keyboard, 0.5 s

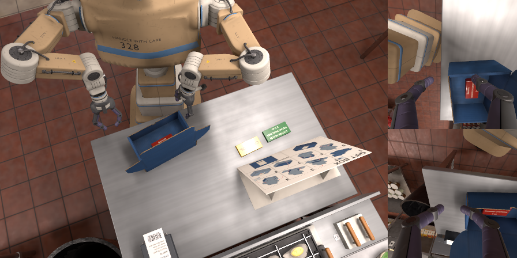R -330 1127 392, 7 90 -42, 91 12 39, 32, tips 0 -25 146, 0 24 146. L -34 1142 480, -16 98 -9, 48 0 -88, 75, tips 0 46 146, 0 -45 147. Base. Camera 2081, 1 95 32, 100 -1 0

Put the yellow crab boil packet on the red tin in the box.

R> d1 x1 L> d100 f13 s46 e1
